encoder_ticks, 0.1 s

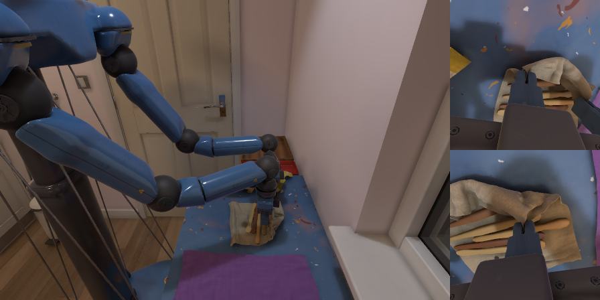R joints -24 31 64 0 -96 32, 570 4 872, 0 0 -100, -14 -99 0, 2. L joints -1 27 67 21 -88 2, 619 125 868, 10 -37 -92, 0 -93 37, 2. Torso joints 731. Base. Camera 494 -612 1504, -7 87 -48, 100 6 -5
1772,2400,2782,2046,960,2417,2,2037,2354,2815,2292,1050,2075,2,731,0,0,2048

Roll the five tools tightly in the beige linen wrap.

1781,2403,2785,2041,965,2408,3,2037,2354,2815,2292,1050,2075,3,731,0,0,2048
